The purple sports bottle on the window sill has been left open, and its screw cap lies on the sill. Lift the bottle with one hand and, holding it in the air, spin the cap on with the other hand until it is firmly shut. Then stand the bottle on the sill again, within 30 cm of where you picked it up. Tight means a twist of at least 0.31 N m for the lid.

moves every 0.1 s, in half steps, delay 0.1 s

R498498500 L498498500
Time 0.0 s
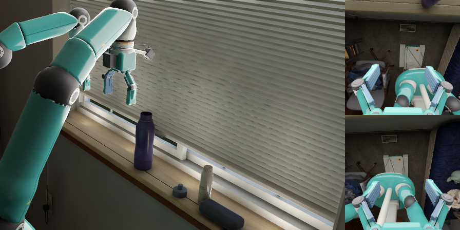C519 R471582517500600500568500427096e444561463 L426599597500600500568500427096e371567559

R502502502 L502502500500502498500
R509510508502500498500 L504510501499504494500
R519524518503502496500 L509522506499510485500
R529538526506502493497 L514536509499516477500
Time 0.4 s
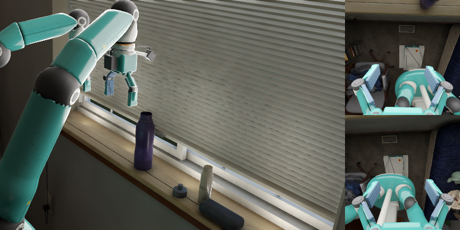C519 R473585519501600501568500427096e445561463 L427602597505600499565496424096e368567559

R536550534506502493500 L520544512499518473500
R539554539507502493500 L522548513500520469500
R541556539508502491500 L522550513501520467500
R539556539508502491497 L522550515502520468500
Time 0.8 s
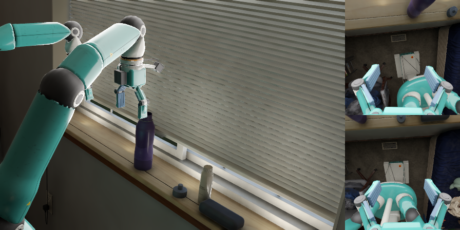C519 R481595526505600504567500426093e447562464 L431611600523597497554485417096e361565559

R539556537508502491500 L523548515502520468500
R541556537508502491500 L526548513504518468500
R541556537508502491500 L526548513506518469500
R537556538508502491497 L526548513506518469500
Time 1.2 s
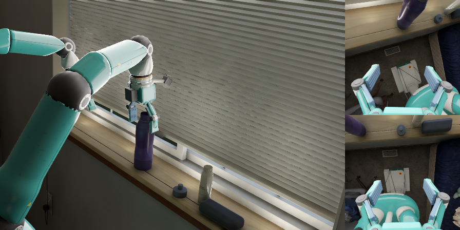C519 R490609536512599510566500425090e451565467 L437623603546589494535476409096e354565561

R538558536508502491500 L526546513506518469500
R538558536508502491500 L528546512509518467500
R540558535508502491500 L530546512511518467500
R538560534508502491497 L530546512511516467500
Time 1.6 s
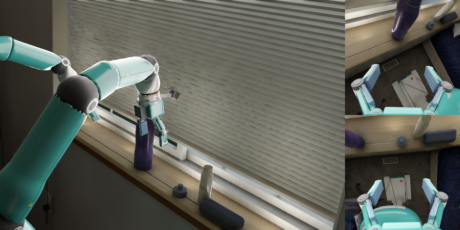C519 R499622543518597514565500424087e455568471 L443634606564576492516476404096e354568565

R536560534508502491500 L532544513511514467500
R536560534508502491500 L532544513511514467500
R536560532506502491500 L534542513513514468500
R534562532508502491497 L538540514513512468500
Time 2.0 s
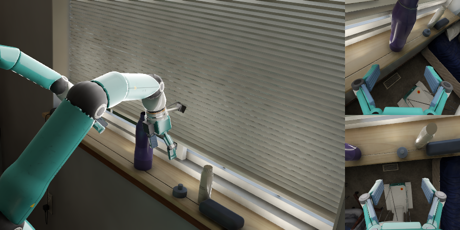C519 R506634550523596518564500423084e458571475 L449643608578562490503481402096e356572570

R532562531508502491500 L542538513515510466500
R533564527508504491500 L543532511515510466500
R530560524506502491500 L543526509515508468500
R524554521506502493500 L541518508514506472500
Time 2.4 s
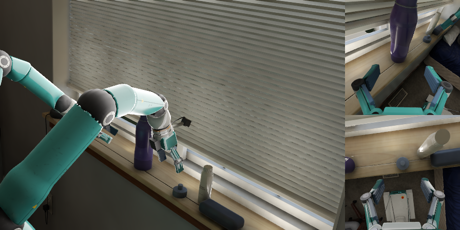C519 R514650557529593523562500422081e463579482 L459652611590541489491493401096e364583581

R518540514505502495500 L534510505511504478500
R511526508 L522504502507504485500
R505510503503500496500 L510500500504502491500
R502502500
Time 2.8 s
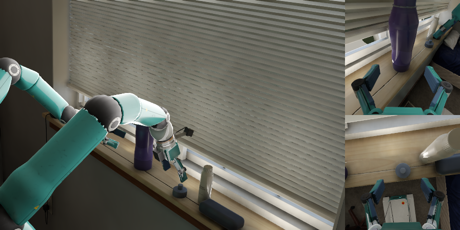C519 R517657560532592525562500421081e466582485 L465654613594531488488500401096e368588584

hold
hold
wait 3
R496494497 L498494498
hold
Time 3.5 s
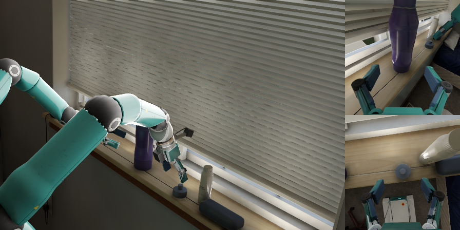C519 R517657560532591525562500421081e466582484 L465654612594531488488500401096e368588584

L498494498
hold
hold
R502508500 L513502497
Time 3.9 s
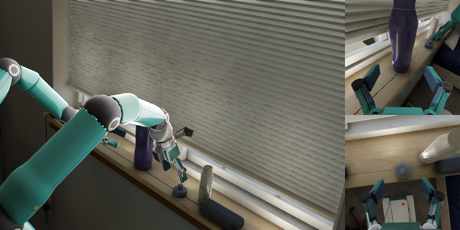C519 R517657559532591525562500421081e465581484 L465653612594531489488500401096e368588584

R505520503 L529506496
R511534506 L548510494
R514540509500500500492 L561512492
R514544511 L565512493
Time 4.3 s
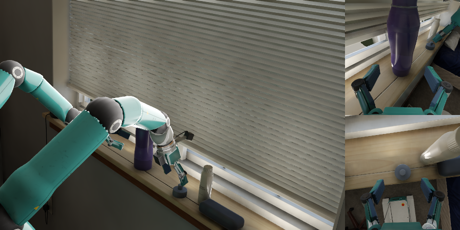C519 R518661560532591525562500421081e467584486 L471655612594531488488500401096e372590585

R514542511500500500488 L563508492
R513536509 L555504493502500500500
R511526506 L542502492
R505516505 L527500495
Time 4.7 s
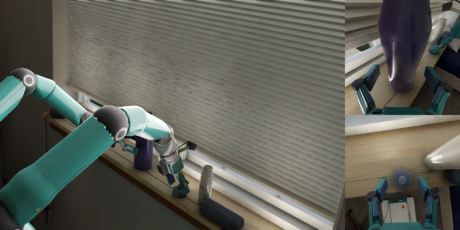C519 R521671563532592525562500421069e470591490 L485658610594531488487500401096e383597584

R502508502 L517498497
R500502500
hold
hold
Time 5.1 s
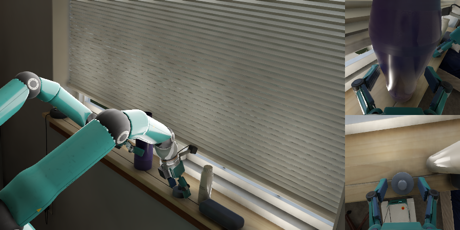C519 R522674563532591525562500421069e471592491 L489658610594531488487501401096e385598584

R500496500502500500460 L498498500500500500460
R500496500502500500460 L498498500500500500460
R498496498500500500460 L500496498500500500460
R498496498500500500460 L498496498500500500460
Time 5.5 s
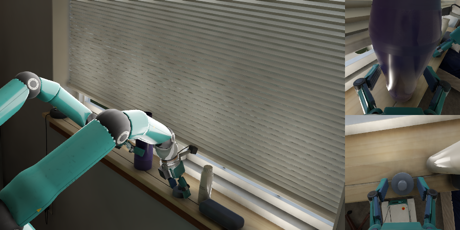C519 R522674564532591525562501421061e471592491 L489658610594531488487501401089e385598584

R498496500500500500460 L498496500500500500460
R498498500500500500490 L498498500500500500460
R498498500500500500490 L500498500500500500490
R500498500500500500490 L498498500500500500490
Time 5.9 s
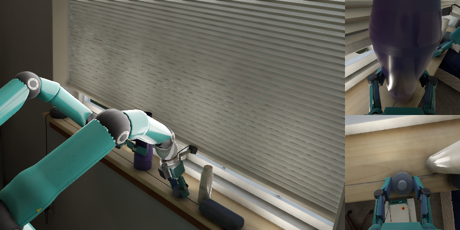C519 R522674564532591525562500421049e471592491 L489658610594531488488500401066e385598584

L498498498500500500490
hold
R498496498
hold
hold
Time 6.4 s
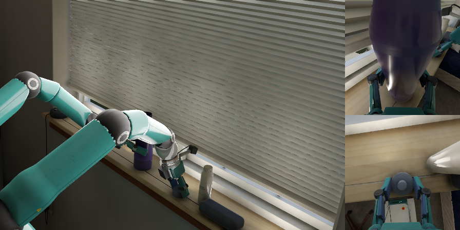C519 R522674563532591525562500421049e471592491 L489658610594531488488500401066e385598584

hold
R498482498 L495490495
R495466497 L488482487
R491442494500492500500 L479476473
R487424491500482500500 L474478458
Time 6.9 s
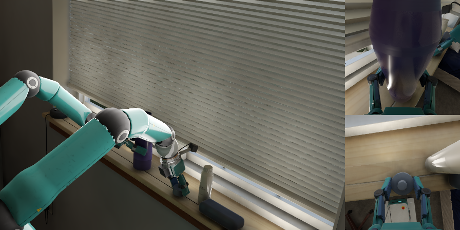C519 R522669563531591525562500422049e469589489 L487656608594531488488500401066e383594583

R486416491500474500500 L474482450500504498500
R484418491500468500500 L478486447500510500500
R483420492500464500500 L482486447500514500500
R481422492500464500500 L485486444500514500500
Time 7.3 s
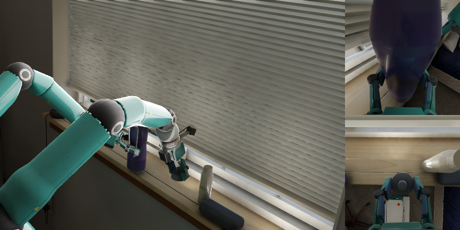C519 R519652561526591531577500436049e467582483 L482653598594531485484500401066e379588580

R478422489500464500500 L487486442500514500500
R476422489500462500500 L489488443500514500500
R474422489500462500500 L491486443500514500500
R472424488500464500500 L493486443498514500500
